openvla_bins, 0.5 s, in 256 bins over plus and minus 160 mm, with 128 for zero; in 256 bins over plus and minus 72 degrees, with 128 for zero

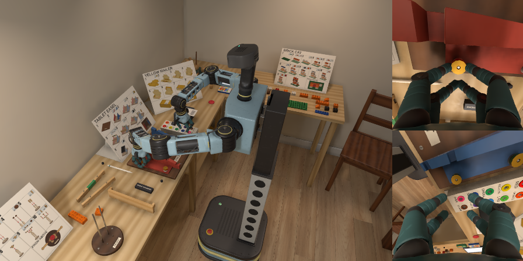R -66 -21 1741, 15 62 77, -78 -40 47, 36, tips 19 -26 131, 19 26 131, -19 26 131, -19 -26 131. L -310 189 1600, -1 77 63, 96 19 -21, 19, tips 19 19 129, 19 -16 131, -19 -4 130, -19 6 130. Base. Camera 1212, 1 -77 -64

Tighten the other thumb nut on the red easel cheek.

128 128 128 128 128 128 83 128 128 128 128 128 128 128 128 128 128 128 128 123 127 130 128 154 149 6 128 128 128 128 128 128 128 128 128 128 128 128 128 128 128
